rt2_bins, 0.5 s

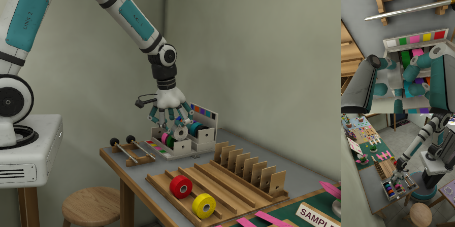R 517 213 89, 20 6 -98, 67 72 18, 49, tips 0 -20 144, 25 -8 109, 16 22 109, -29 41 148, -26 -9 108. Base. Camera 300 -808 448, 19 94 -28, 98 -18 4

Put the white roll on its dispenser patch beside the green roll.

0 131 124 104 126 127 128 201 128 128 128 128 128 128 128 128 128 128 128 128 128 128 128 128 128 128
